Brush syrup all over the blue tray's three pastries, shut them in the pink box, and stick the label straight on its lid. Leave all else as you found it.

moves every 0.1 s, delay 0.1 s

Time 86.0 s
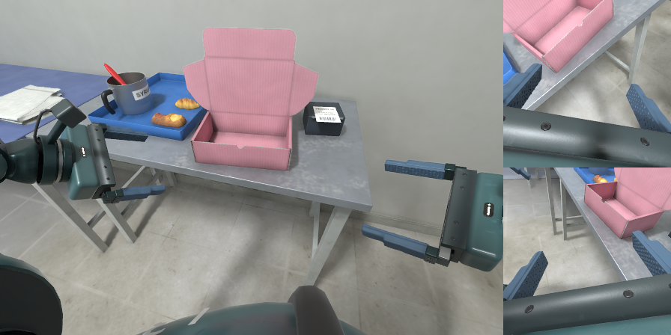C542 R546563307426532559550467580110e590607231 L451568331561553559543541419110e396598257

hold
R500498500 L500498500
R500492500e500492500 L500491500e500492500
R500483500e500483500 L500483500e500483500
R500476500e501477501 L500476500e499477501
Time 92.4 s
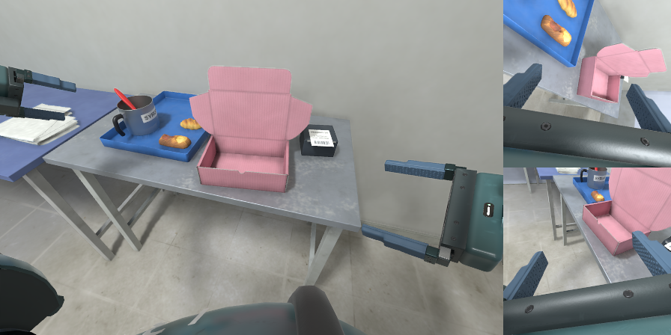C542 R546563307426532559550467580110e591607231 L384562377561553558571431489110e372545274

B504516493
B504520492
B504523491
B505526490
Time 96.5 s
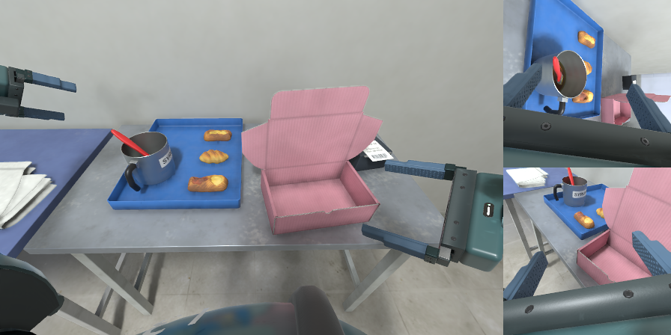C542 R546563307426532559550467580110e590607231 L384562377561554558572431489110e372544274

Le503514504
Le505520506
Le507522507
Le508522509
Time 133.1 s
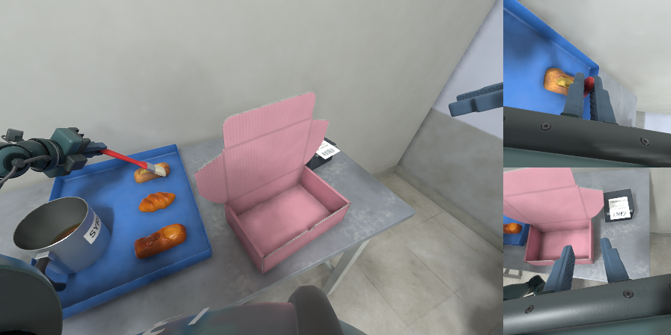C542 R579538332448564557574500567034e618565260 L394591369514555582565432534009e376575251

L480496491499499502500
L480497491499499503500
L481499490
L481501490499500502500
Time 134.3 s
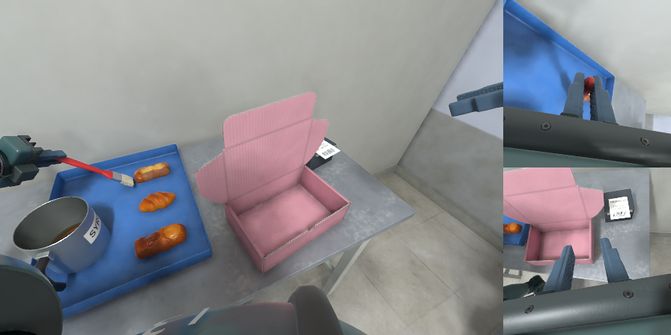C542 R579538332448564557574500567034e618565260 L375588360512557581568436535009e376575242

L517487525501500498500
L524498534501500498500
L527505538501500498500
L526508536501500498500
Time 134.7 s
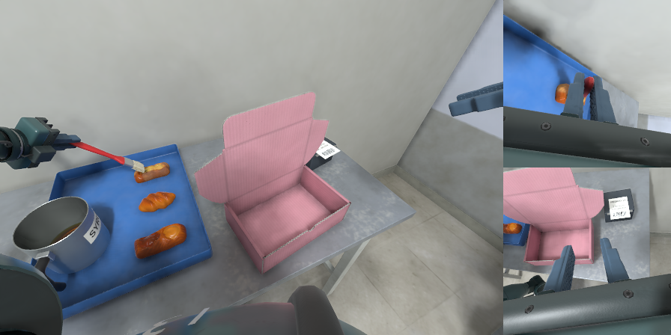C542 R579538332448564557574500567034e618565260 L384585373513556582566434535009e373568254

L519512524501500498500
L512515512e499494510
L510515508501500499500
L510510509
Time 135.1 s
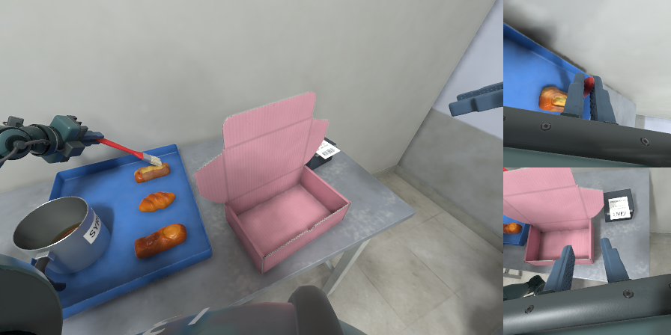C542 R579538332448564557574500567034e618565260 L390590380514555582565432534009e372565259

L501503503
L490497496
L483495490499500501500
L481496489499500502500
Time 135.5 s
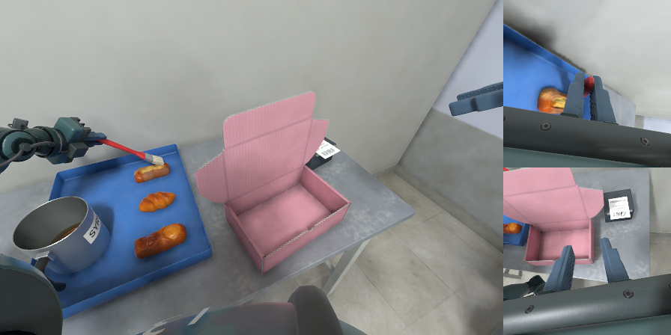C542 R579537332448564557574500567034e618565260 L389591380514554583565432534009e372565260

L481498490499500502500
L481499490499500502500
L480499491499500502500
L480500491499500502500
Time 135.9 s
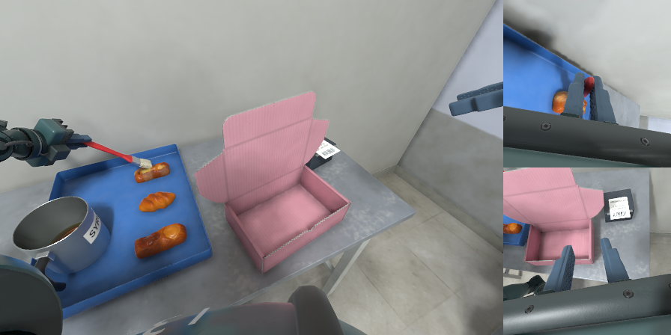C542 R579537332448564557574500567034e618565260 L381590375513556582567434534009e372566256

L481502492
L482505492499500501500
L482507491
L483508491
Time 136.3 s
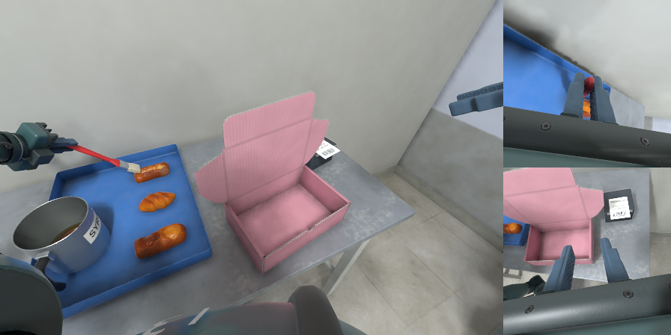C542 R579538332448564557574500567034e618565260 L372591371512557581568436535009e373569252

L489498495
L495485498
L499471497500501501500
L500463494500503502500
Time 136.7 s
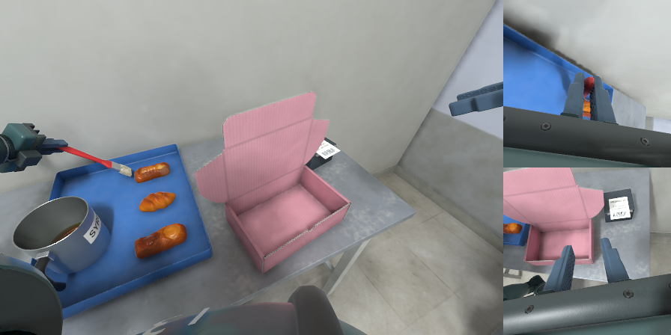C542 R579538332448564557574500567034e618565260 L369586369512557581569436535009e373568251

L500457490499505503500
L501454485498508504500
L502453481498509505500
L503455477499509505500e497491499
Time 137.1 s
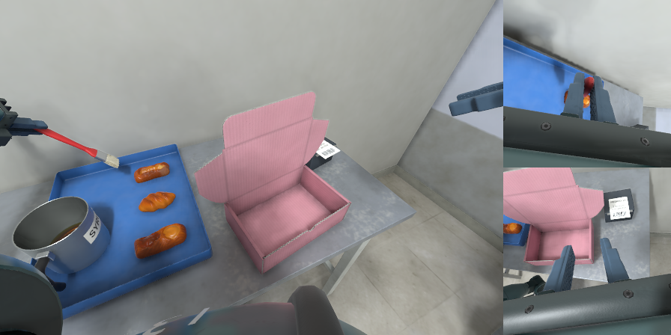C542 R579537332448564557574500567034e618565260 L369567364517560578575441529009e371564252

L503462470499508505500e499497494
L503470462498506504500e501504490
L503481455499504502500e505514484
L503490451499502501500
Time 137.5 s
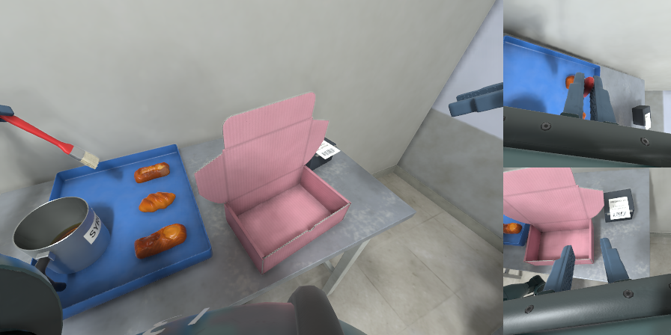C542 R579538332448564557574500567034e618565260 L370555351520562576581446524009e371564250

L503496449499501501500
L504499449e511520472
L504501450e512517470
L504501452
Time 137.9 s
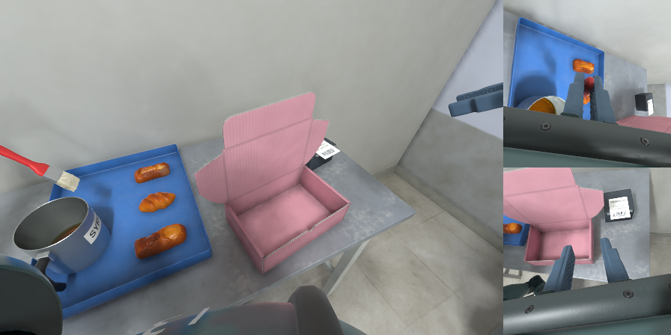C542 R579538332448564557574500567034e618565260 L372553328520563575582447523009e376574237

L503501462500500500500
L502501474
L501501487
L500501496499500500500
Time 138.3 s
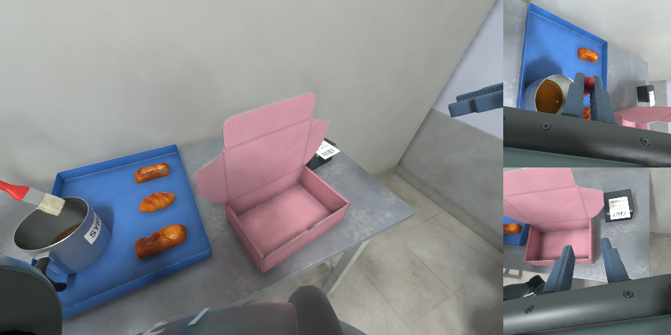C542 R579538332448564557574500567034e618565260 L373553316520563575582447523009e380578232

hold
hold
L500500500
hold
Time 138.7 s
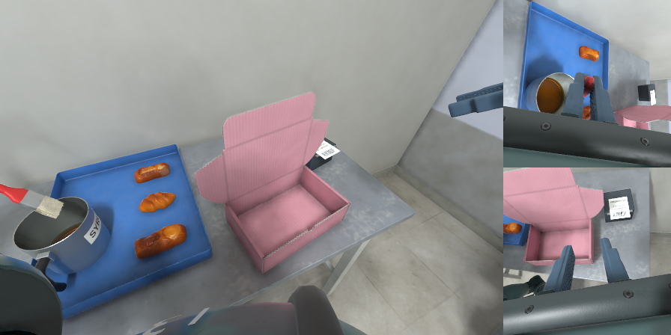C542 R579538332448564557574500567034e618565260 L373553316520563575582447523009e380578232

hold
hold
hold
L500508500
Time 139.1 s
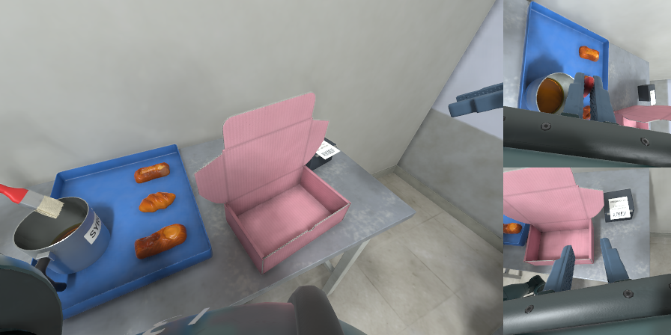C542 R579538332448564557574500567034e618565260 L373553316520563575582447523009e380578232

L500517500
L500529500
L500537500
L500541500
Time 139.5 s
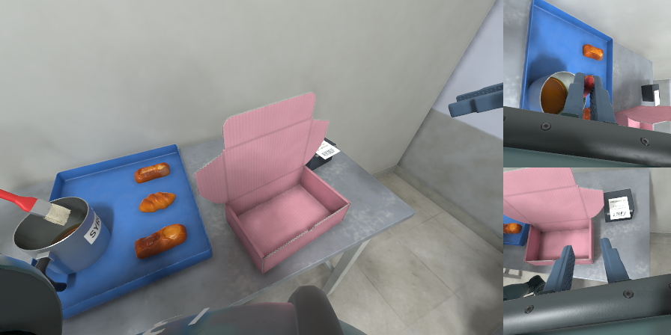C542 R579538332448564557574500567034e618565260 L373562316520563575582447523009e383582229

L500541500
L500541500
L499540500
L499532500
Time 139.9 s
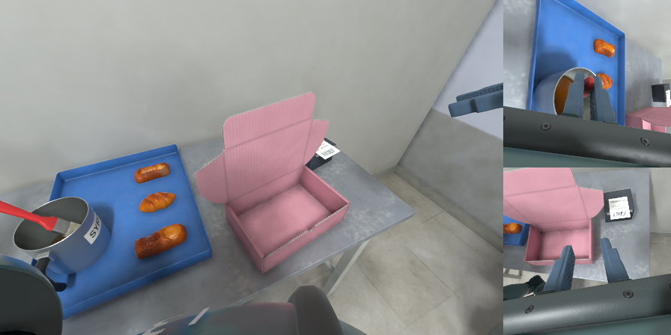C542 R579538332448564557574500567034e618565260 L373580316520563575582447523009e392590224

L500523500
L500512499
hold
hold
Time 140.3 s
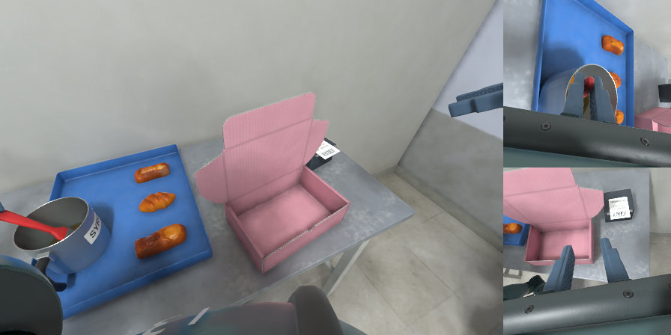C542 R579538332448564557574500567034e618565260 L373588316520563575582447523009e397594221

hold
hold
hold
hold
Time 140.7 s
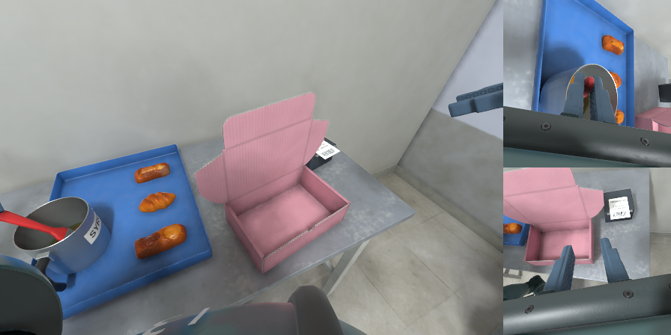C542 R579538332448564557574500567034e618565260 L373588315520563575582447523009e397593221

L500490500
L500478500
L501463500
L501452500
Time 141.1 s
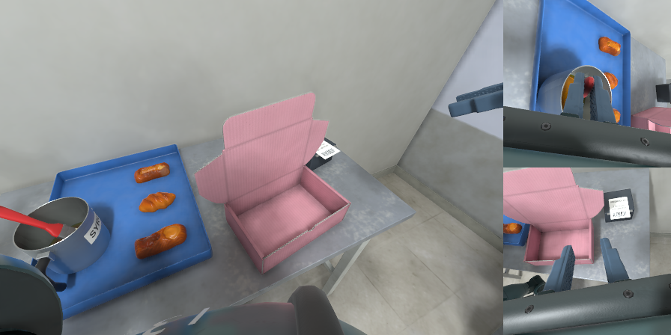C542 R579538332448564557574500567034e618565260 L373582315520563575582447523009e395592222

L501446501
L502447505
L507456518
L512467532501500499500
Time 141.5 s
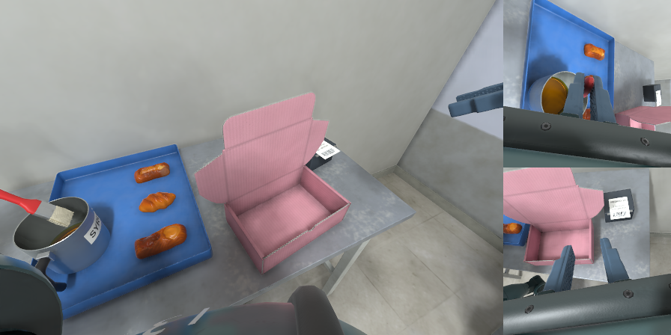C542 R579538332448564557574500567034e618565260 L374560317520563575582447523009e384583228

L515482544
L517493549
L519500551501500499500
L519502552
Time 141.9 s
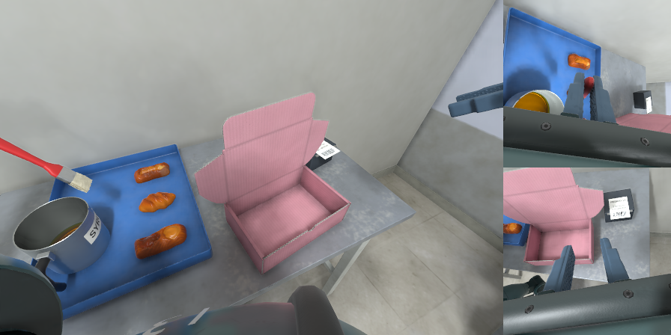C542 R579538332448564557574500567034e618565260 L380553335520563575581447523010e375573239

L518507551501499498500
L518514549501498497500
L517526543502495496500e495486512
L514536536503493495500e497492505
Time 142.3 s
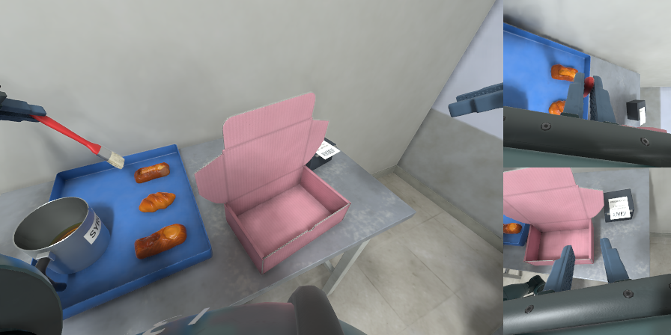C542 R579538332448564557574500567034e618565260 L388558356521562576579444524010e371564250

L511545528503492493500
L509549521503491492500
L508551516503491493500
L508550513502492494500
